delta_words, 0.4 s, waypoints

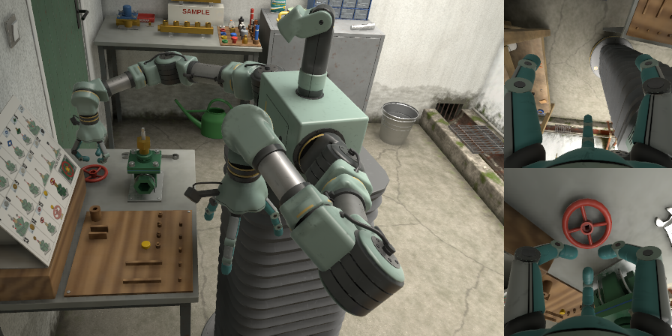R -456 892 1258, 1 100 0, 92 -1 39, 34, tips 0 -25 132, 22 12 133, -21 12 132. L 25 601 627, 0 100 0, -73 0 68, 142, tips 0 82 147, 71 -41 147, -71 -41 147. Base. Camera 967, 5 57 82, 100 -9 0

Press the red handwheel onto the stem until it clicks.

R left 19 down 33 away 14 cw 6 open 1t500500500i500500500m500500500 L right 0 tipaway 0 B500500500
